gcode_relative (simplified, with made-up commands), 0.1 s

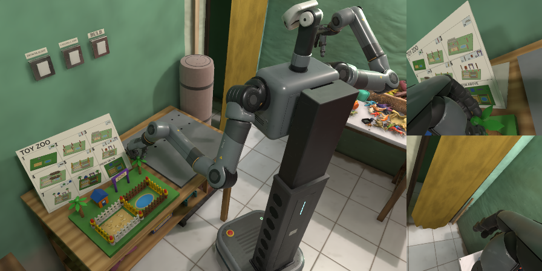R 359 -451 485, 0 -1 -100, 92 -39 0, 96, tips 17 -13 122, 29 106 123, 6 107 125, -18 107 121. L 365 555 136, 3 3 -100, -60 -80 -4, 14, tips 17 -31 124, 25 -61 125, 6 -62 124, -14 -43 56. Base. Camera -659 782 1107, 67 -38 -64, -47 -88 3

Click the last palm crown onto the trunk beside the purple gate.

T2 G91 G1 X0.0 Y0.0 Z0.0 A0.0 B0.0 C0.0 S27.3
T2 M100 (thumb) 0.0 4.6 0.0
T2 M100 (index) 0.6 -5.2 -0.1
T2 M100 (middle) 0.0 -4.7 0.0
T2 M100 (ring) 0.0 0.5 2.5
